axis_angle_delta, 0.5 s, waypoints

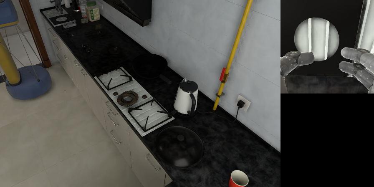R 633 34 85, 0 4 -100, -10 99 4, 50, tips 0 -37 160, 15 36 162, -15 35 162. Base. Camera 293 -2694 1114, 34 65 -68, 89 -47 -1

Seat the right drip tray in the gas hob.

position: -1.5 3.3 0.1; rotation: 0.57 0.82 0.03 0.1; gripper: 5.0; thumb: 0.0 -0.1 0.0; index: 0.0 0.0 0.0; middle: 0.0 0.0 0.0
base: 0.0 0.0 0.0
